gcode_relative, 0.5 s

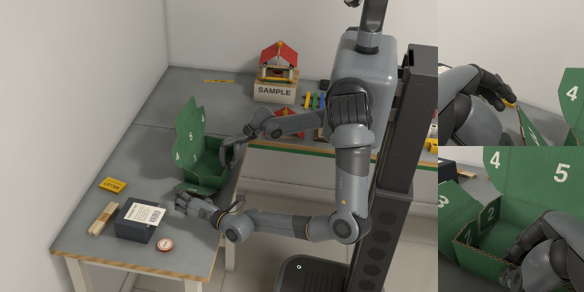R 449 -11 50, 0 50 -86, 100 5 2, 0, tips 17 39 123, 24 53 124, 6 52 124, -13 51 120. L 512 197 71, 55 -77 -34, -83 -42 -38, 66, tips 17 -6 124, 27 -88 125, 6 -88 125, -16 -88 121. Base. Camera 83 1265 1152, 24 -76 -61, -96 -30 -1

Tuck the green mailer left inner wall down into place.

T2 G91 G1 X37.7 Y-26.8 Z19.1 A-3.7 B8.2 C-12.3 S96.0
T2 M100 (thumb) -0.3 14.2 -2.8
T2 M100 (index) 1.1 -13.8 -1.8
T2 M100 (middle) 0.0 -14.0 -1.1
T2 M100 (ring) -1.2 -14.5 0.3
